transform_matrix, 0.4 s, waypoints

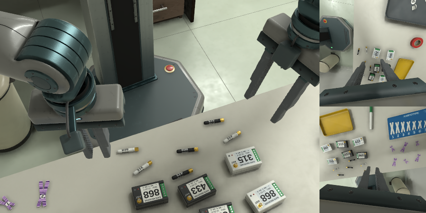R 601 -302 992, -5 8 -100, -42 -91 -5, 20. L 644 24 982, -1 -23 -97, 98 21 -6, 59. Camera 952 -348 1582, -53 25 -81, 44 90 -1
right matrix: 0.907 -0.418 -0.051 0.601 -0.413 -0.907 0.079 -0.302 -0.079 -0.051 -0.996 0.992; gripper: 0.020
left matrix: -0.221 0.975 -0.008 0.644 0.951 0.213 -0.226 0.024 -0.218 -0.058 -0.974 0.982; gripper: 0.059

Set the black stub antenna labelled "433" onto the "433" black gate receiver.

right matrix: 0.793 -0.606 -0.058 0.611 -0.596 -0.792 0.128 -0.250 -0.124 -0.067 -0.990 0.964
left matrix: -0.822 0.570 -0.005 0.663 0.541 0.777 -0.322 -0.015 -0.180 -0.267 -0.947 0.956
